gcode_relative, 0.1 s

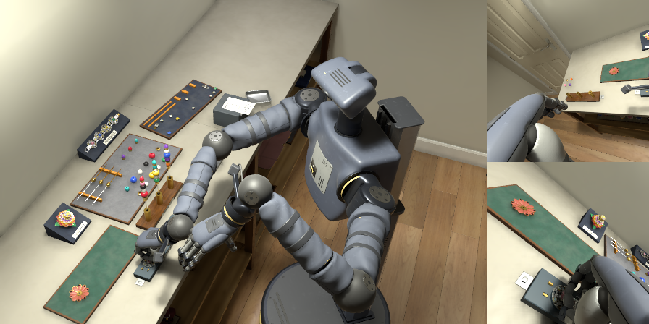R 663 21 27, 4 -2 -100, 79 -61 4, 0, tips 18 40 106, 20 51 107, 7 43 73, -10 40 65, -21 39 59. L 531 301 375, 0 0 -100, -100 0 0, 96, tips 15 12 123, 21 -106 124, 4 -106 125, -13 -107 122, -28 -104 102. Base. Camera 676 1073 1420, -20 -69 -69, -96 27 1

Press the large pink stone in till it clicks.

T1 G91 G1 X0.1 Y-0.2 Z-1.5 A0.0 B0.0 C0.0 S0.4
T1 M100 (thumb) 1.4 6.0 -3.6
T1 M100 (index) 1.2 -4.7 -3.7
T1 M100 (middle) 0.0 0.0 -1.0
T1 M100 (ring) 0.0 0.0 -1.6
